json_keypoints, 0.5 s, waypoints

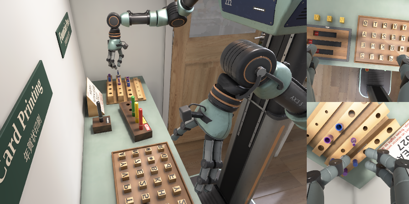R 455 -518 171, 6 6 -100, 73 68 8, 23, tips 0 -21 145, 12 19 146, -12 19 146. L 402 264 268, 37 0 -93, 0 -100 0, 126, tips 0 75 145, 12 -74 147, -12 -74 147. Base. Camera 567 527 625, -25 -79 -56, -95 30 0
{"right": {"points": [448.2, -525.8, 290.9, 439.4, -533.0, 169.6, 470.9, -503.7, 173.2], "thumb": [0.0, -21.1, 145.2], "index": [11.5, 19.5, 146.4], "middle": [-11.5, 18.9, 146.0]}, "left": {"points": [357.5, 264.3, 379.8, 401.8, 191.0, 268.4, 402.2, 337.1, 268.3], "thumb": [0.0, 75.1, 145.4], "index": [11.5, -74.1, 146.5], "middle": [-11.5, -74.1, 146.5]}, "base": [0.0, 0.0, 0.000]}

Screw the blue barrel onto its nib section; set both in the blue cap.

{"right": {"points": [448.5, -538.5, 290.2, 440.7, -546.3, 168.7, 470.8, -515.4, 172.5], "thumb": [0.0, -20.3, 145.1], "index": [11.5, 19.6, 146.3]}, "left": {"points": [357.4, 264.8, 379.8, 401.7, 191.4, 268.4, 402.1, 337.5, 268.2]}, "base": [0.0, -0.1, 0.000]}
